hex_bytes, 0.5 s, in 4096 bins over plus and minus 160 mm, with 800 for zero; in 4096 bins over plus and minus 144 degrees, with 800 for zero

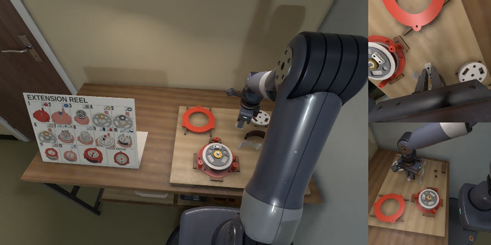R 245 607 477, 0 100 1, 36 -1 93, 11. Base. Camera 1511, 0 78 62, 100 0 0

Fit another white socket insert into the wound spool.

9F234C77C7FF7FC941FFF800800800
